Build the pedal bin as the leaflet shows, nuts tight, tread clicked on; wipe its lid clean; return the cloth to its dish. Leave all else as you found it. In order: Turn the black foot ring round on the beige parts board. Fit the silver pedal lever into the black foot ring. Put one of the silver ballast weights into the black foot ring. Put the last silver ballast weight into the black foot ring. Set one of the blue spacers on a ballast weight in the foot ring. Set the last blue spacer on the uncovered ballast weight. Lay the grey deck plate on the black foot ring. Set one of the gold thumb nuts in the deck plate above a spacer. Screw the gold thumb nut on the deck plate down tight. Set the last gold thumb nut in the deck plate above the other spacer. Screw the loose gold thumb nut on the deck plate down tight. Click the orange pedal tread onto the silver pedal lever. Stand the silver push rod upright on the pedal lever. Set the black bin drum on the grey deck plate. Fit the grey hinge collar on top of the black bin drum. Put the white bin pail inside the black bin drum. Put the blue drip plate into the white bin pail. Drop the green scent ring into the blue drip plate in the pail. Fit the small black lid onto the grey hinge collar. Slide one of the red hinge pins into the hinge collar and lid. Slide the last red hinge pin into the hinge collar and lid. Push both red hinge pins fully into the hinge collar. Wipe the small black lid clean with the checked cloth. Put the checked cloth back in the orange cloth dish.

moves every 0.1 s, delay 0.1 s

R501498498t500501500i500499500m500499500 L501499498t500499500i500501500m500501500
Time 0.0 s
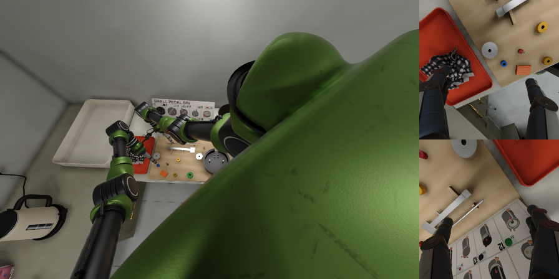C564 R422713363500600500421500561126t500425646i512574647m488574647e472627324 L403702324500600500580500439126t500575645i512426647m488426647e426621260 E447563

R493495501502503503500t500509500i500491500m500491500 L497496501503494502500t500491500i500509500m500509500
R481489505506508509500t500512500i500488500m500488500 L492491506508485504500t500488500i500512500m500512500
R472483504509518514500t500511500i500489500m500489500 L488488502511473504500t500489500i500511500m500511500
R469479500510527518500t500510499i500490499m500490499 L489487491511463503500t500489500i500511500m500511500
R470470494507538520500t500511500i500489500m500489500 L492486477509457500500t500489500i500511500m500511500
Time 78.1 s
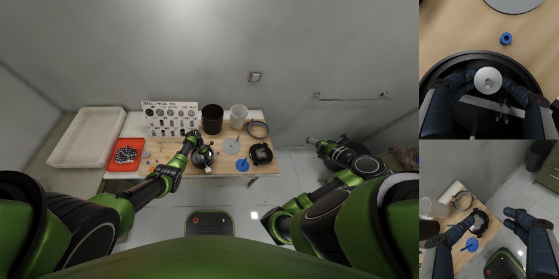C558 R625644330525579556575520438050t500466646i512533647m488533647e565655250 L496733362522596519555504416038t500528645i512472646m488472646e456642290 E500558

L498501499
L497499498
L498498498
L499499499
L499500499
L499501499
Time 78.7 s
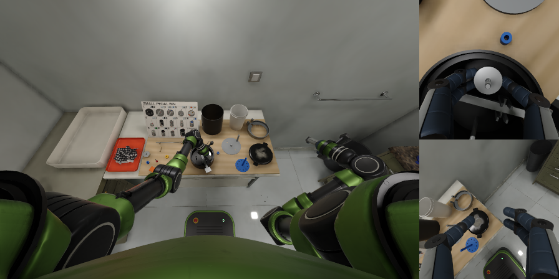C558 R625644330525579556575520438050t500466646i512533647m488533647e565655250 L496733362522596518555503416038t500528645i512472646m488472646e456642290 E500558

L499501499
hold
L497500499t500481495m500519494
L496499500
hold
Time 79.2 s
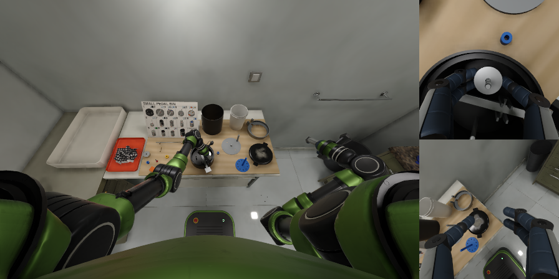C558 R625644330525579556575520438050t500466646i512533647m488533647e565655250 L496733363522596518555503416039t500528645i512472646m488472646e456642291 E500558

L497498501
L498498500
L499499500
L499500500
hold
L499501499
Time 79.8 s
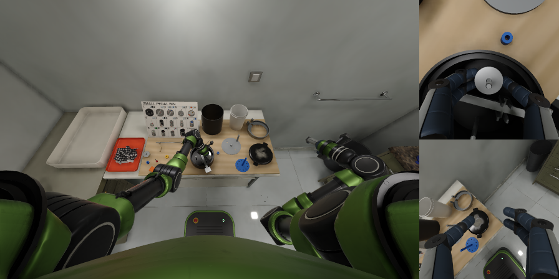C558 R625644330525579556576520438050t500466646i512533647m488533647e565655250 L496733363522596518555503416039t500529645i512473646m488473646e456642291 E500558

L499501500
L498499502
hold
L498498502
L499497502
L500498501
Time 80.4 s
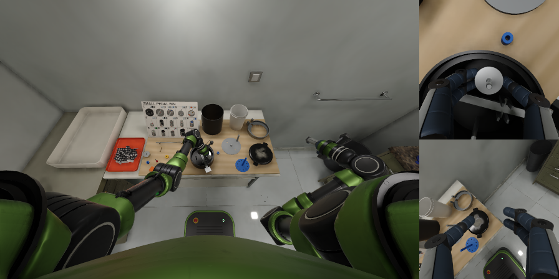C558 R625644330525579556575520438050t500466646i512533647m488533647e565655250 L496733363522596518555503416039t500529645i512473646m488473646e456642292 E500558

L500499500m500517495
L500500500
hold
L500501500
L500500501
L501499501
L501499502
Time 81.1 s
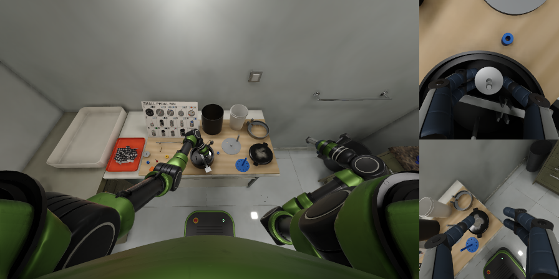C558 R625644330525579556576520438050t500466646i512533647m488533647e566655250 L496733363522596518555503416039t500529645i512473646m488473646e456641292 E500558

L501498502
L501497501
L501498499
hold
L500499499
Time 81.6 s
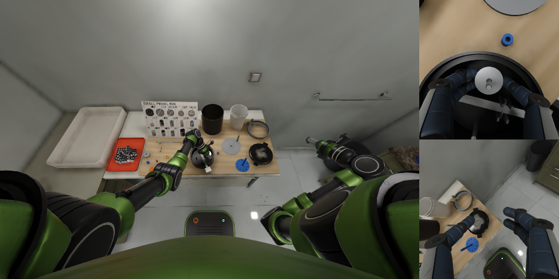C558 R625644330525579556576520438050t500466646i512533647m488533647e566655250 L497733363522596518555503416039t500529646i512473646m488473646e457641292 E500558

L500500499
hold
L501501499
L501500500
L501499500
L501498498
L500499498
hold
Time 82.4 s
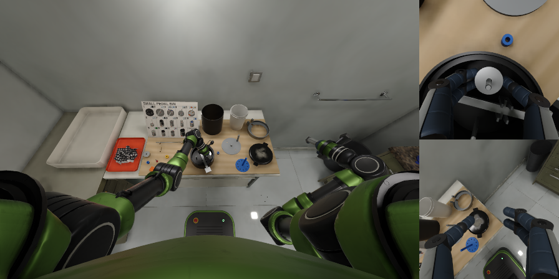C558 R625644330525579556576520438050t500466646i512533647m488533647e566655250 L497733363522596518555503416039t500529645i512473646m488473646e457641292 E500558

L500500498
L500501498
hold
L501500497
L501499496
L502499497
L501498496
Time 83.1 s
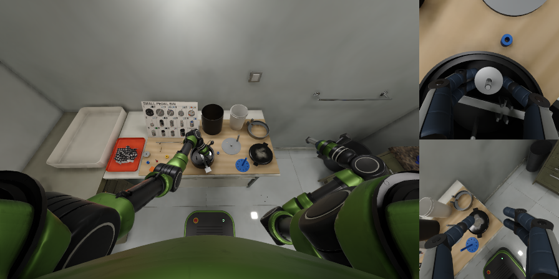C558 R625644330525579556576520438050t500466646i512533647m488533647e566655250 L497733363522596519555504416039t500528645i512473646m488473646e457642291 E500558

L500498496
L499499497
L498500498
L498501498
hold
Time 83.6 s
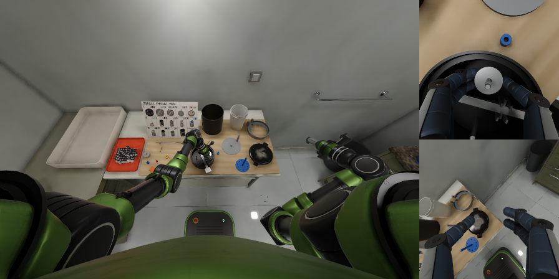C558 R625644329525579556576520438050t500466646i512533647m488533647e565655250 L497733362522596519555504416039t500528645i512473646m488473646e456642290 E500558

L499501498
L500501498
L499500497
L498499496
hold
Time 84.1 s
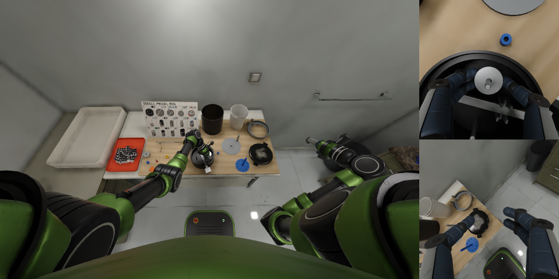C558 R625644330525579556576520438050t500466646i512533647m488533647e565655250 L497733363522596519555503416039t500528645i512473646m488473646e456642291 E500558

L498498496
L498498498
L498499499
L499500499
L499501499
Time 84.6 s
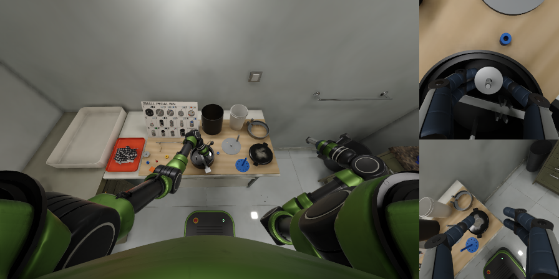C558 R625644329525579556576520438050t500466646i512533647m488533647e565655250 L496733362522596518555503416039t500528645i512473646m488473646e456642290 E500558

L499501499
hold
L498500498
L496499497
L496499498
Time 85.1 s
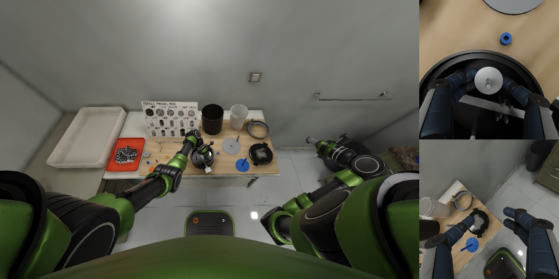C558 R625644330525579556575520438050t500466646i512533647m488533647e565655250 L497733362522596518555503416039t500528645i512473646m488473646e456642291 E500558

hold
L497498499
L498498499
L499499499
L499500499
L499501499
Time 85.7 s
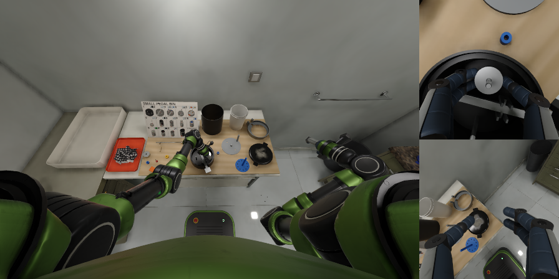C558 R625644330525579556576520438050t500466646i512533647m488533647e565655250 L496733362522596518555503416039t500529645i512473646m488473646e456642290 E500558

hold
L497501499
L496500500
L496499501
L497499500
L498499499
L499500498
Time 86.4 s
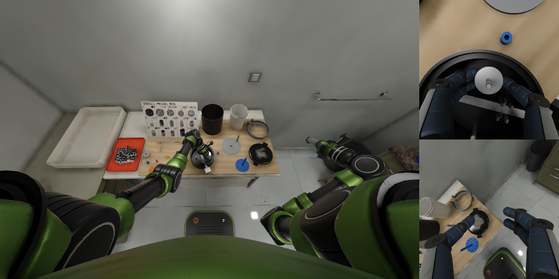C558 R625644330525579556575520438050t500466646i512533647m488533647e565655250 L496733362522596518555503416039t500529646i512473646m488473646e456642291 E500558

hold
L499501499
hold
L498500500
L497499501
L496499502
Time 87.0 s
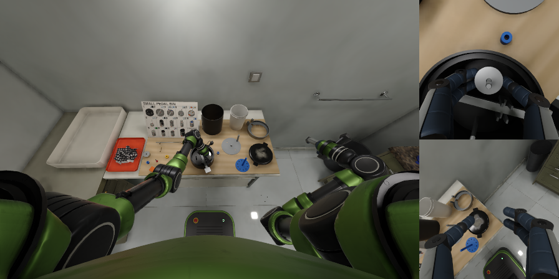C558 R625644330525579556575520438050t500466646i512533647m488533647e565655250 L496733363522596518555503416039t500529645i512473646m488473646e456642291 E500558

L497498503
L499498501
hold
L500499499t500479493m500516495
L499500500
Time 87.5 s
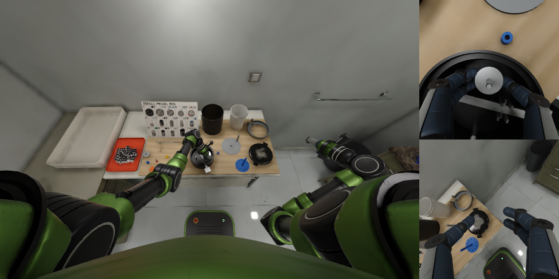C558 R625644330525579556576520438050t500466646i512533647m488533647e565655250 L496733363522596518555503416039t500529646i512473646m488473646e456642291 E500558

hold
L499501500
L499500501
L499498503
L499498501
L499499499
